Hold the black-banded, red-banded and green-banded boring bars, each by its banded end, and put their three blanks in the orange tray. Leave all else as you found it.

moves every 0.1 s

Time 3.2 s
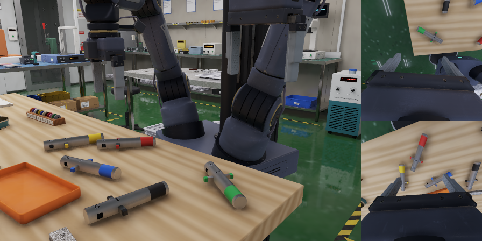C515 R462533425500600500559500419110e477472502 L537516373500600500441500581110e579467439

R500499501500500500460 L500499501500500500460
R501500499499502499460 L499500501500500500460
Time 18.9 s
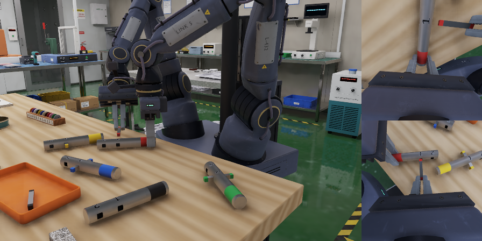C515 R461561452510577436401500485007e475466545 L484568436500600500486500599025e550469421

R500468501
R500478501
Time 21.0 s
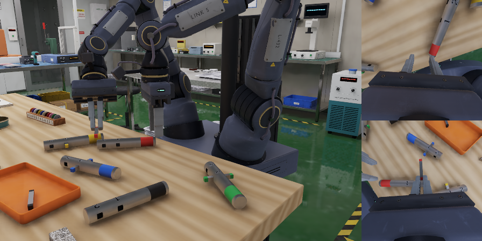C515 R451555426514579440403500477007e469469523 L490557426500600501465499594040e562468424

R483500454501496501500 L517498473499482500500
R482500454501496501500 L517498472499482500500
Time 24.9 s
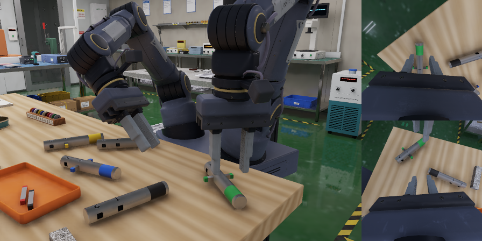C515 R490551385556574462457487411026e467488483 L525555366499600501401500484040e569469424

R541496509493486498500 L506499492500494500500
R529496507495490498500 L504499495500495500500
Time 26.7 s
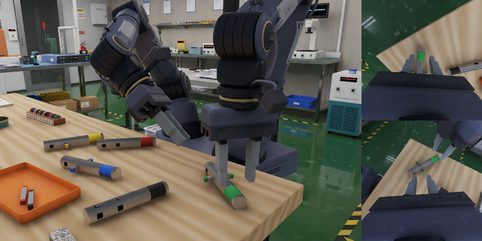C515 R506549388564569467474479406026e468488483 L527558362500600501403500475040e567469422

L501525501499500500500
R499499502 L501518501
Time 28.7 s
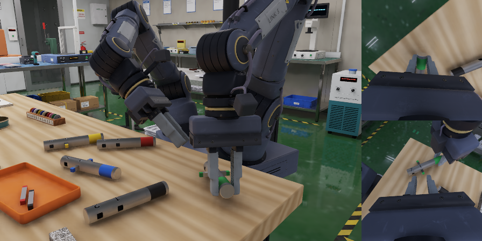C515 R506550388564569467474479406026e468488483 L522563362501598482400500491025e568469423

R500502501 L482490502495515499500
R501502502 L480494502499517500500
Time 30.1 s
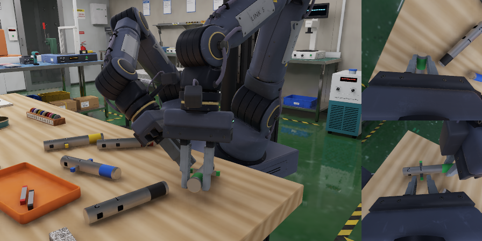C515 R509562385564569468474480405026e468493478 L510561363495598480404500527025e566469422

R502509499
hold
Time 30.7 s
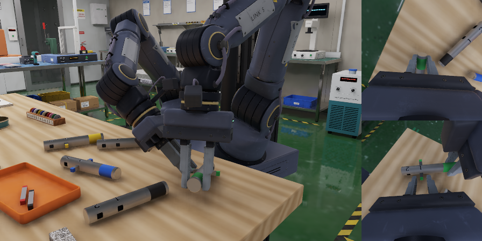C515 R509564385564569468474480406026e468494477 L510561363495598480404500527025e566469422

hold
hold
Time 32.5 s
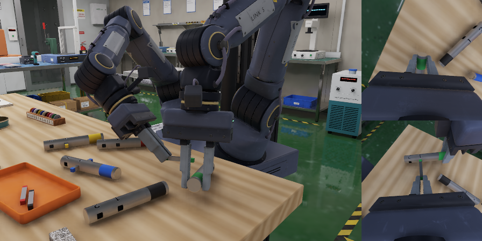C515 R497557389564569468474480406007e463491483 L510561363495598480404500527025e566469422

R502478506
hold
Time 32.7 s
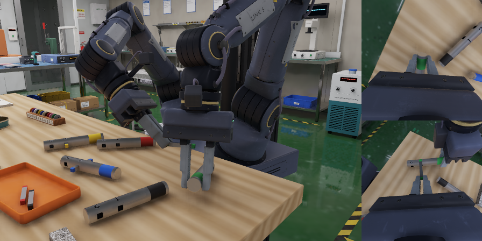C515 R498551391564570468474480406007e464488485 L510561363495598480404500527025e566469422

hold
R500499501
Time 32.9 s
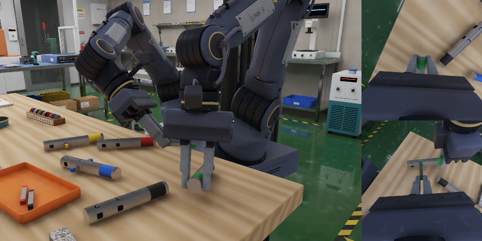C515 R498552391564569468474480405007e464488485 L510561363495598481404500527025e566469422

hold
R494499500500502500500 L502498501500499500500
R485500499501505501500 L504498501500496500500
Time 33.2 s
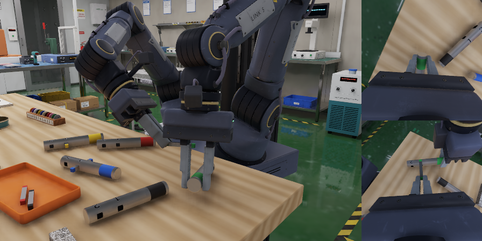C515 R497552390564570467473480406007e464488485 L510561363495598481403500526025e566469422

R471501498504510501500 L508498500500493500500
R458503497506515501500 L513498499500489500500
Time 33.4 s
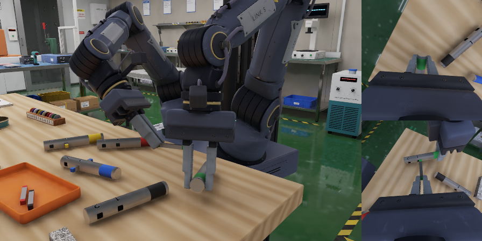C515 R493552390562570466469481407007e463488485 L511561363496598480403500523025e566469422

R450504496506517501500 L517498499500485500500
R447504495506518501500 L519498500500484500500
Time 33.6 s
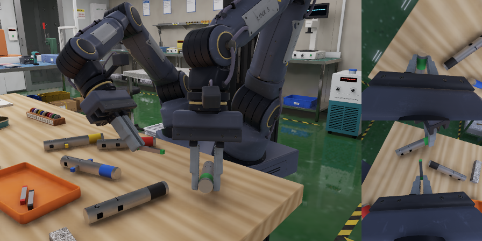C515 R483553389557572462458486410007e462489486 L514561362497598480401500514025e567469423

R446504495506519501500 L519499501501484500500
R447503495505519500500 L518502501504484500500
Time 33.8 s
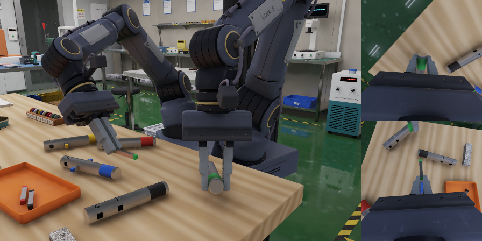C515 R469554387550575457444490418007e460490486 L519561362500598480400500498025e568468424

R447503495504519500500 L516506501506486500500
R448504495504519499500 L513508501509489501500
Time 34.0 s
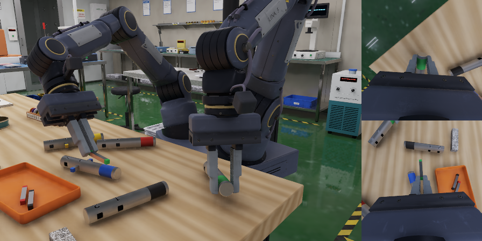C515 R457555386544577453432493427007e458492485 L523563362502599485401500487025e568469423

R448503495503519499500 L511509502509491502500
R448503496502518499500 L508508502508493502500
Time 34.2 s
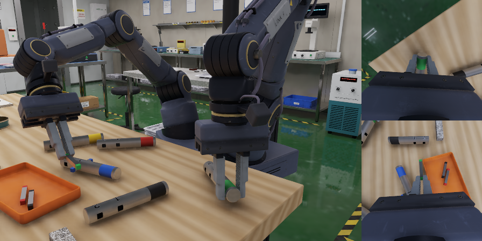C515 R446556385538577449423496437007e456494485 L525565362501600493402500480025e566469422

R448503496501518498500 L506506502507495501500
R450505496501518498500 L504504501504497500500
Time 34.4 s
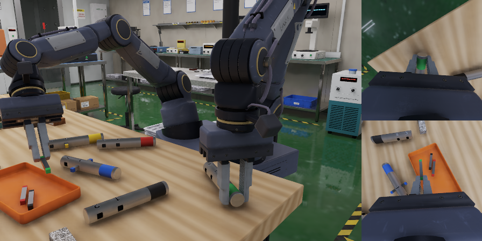C515 R434557384532578446415498448007e453498483 L527567362500600499403500476025e565470420

R461511497500515498500 L502501501502498500500
R476519498500510499500
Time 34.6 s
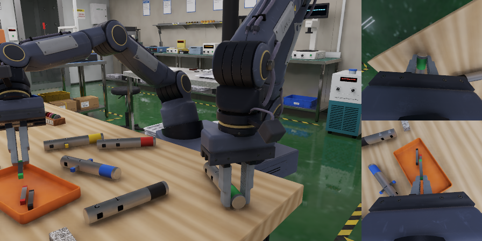C515 R426558383527578443410500456007e451501482 L527568362500600500403500475025e565470419

R489520500
R497514501
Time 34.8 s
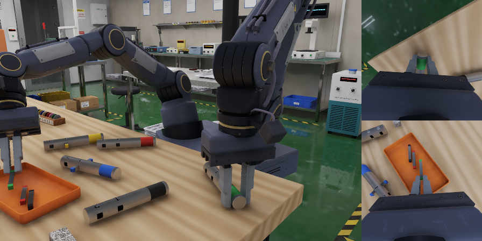C515 R422564383525578442408500462007e450503482 L527568362500600501403501475025e565470419

R500508502
R501503501
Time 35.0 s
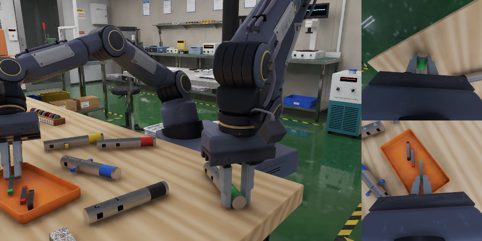C515 R422566383524578442408500462007e449504481 L527568362500600501403501475025e565470419

hold
hold
R500499502500500500519 L500500501499500500515
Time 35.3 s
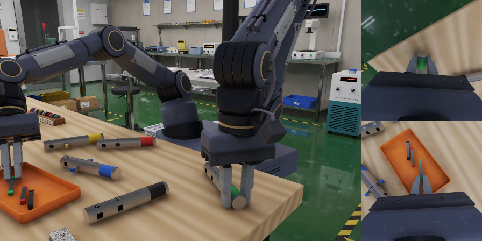C515 R422566383524578442408500462007e449504481 L527568362500600501403501475025e565470419

hold
hold
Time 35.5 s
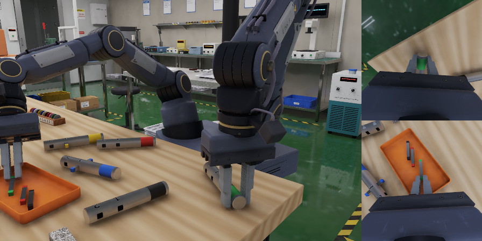C515 R422566383524578442408500462014e449504481 L527568362500600501403500475025e565470419

hold
hold
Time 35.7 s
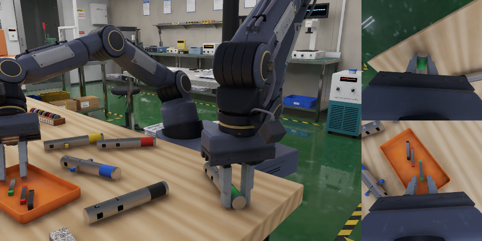C515 R422566383524578442408500462026e449504481 L527568362500600501403500475025e565470419

hold
hold
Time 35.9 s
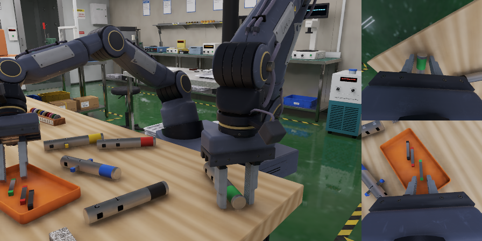C515 R422566383524578442408500462026e449504481 L527568362500600500403500475040e565470419

hold
R500497501 L501496502
R501485501 L501485502
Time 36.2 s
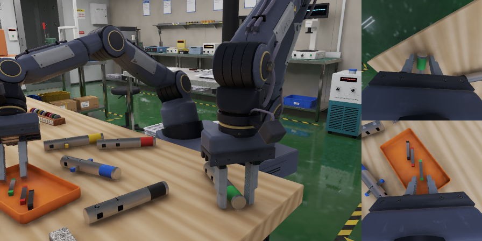C515 R422566383524578442408500462026e449504481 L527568362500600500403500475040e565470419

R502472502 L502473503
R509463508 L509464507
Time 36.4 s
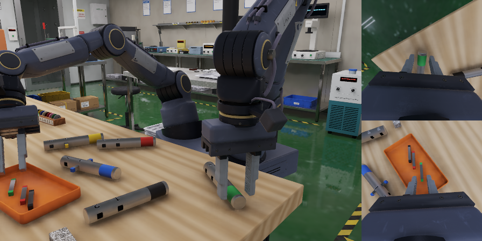C515 R422560383524578442408500462026e450502482 L527562363500600500403500475040e567469422

R516461513 L516460512
R519465515 L518465515
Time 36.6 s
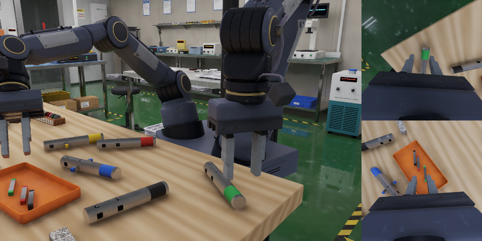C515 R425552385524578442408500462026e453496485 L531554365500600500403500475040e571468427

R517473513 L516474514
R509486508 L509486508
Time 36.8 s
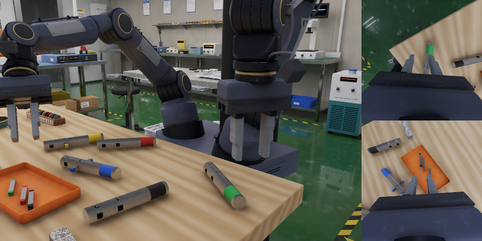C515 R429546388524578442408500462026e456491489 L534548368500600500403500475040e575467431

hold
R500500501 L500499501
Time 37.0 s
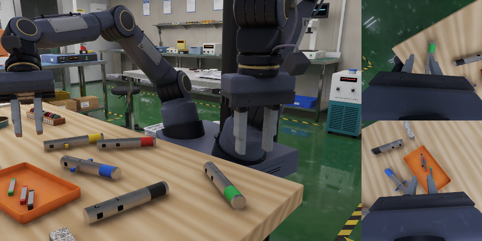C515 R430545388524578442408500462026e456490489 L535547368500600500403500475040e575467432

hold
hold
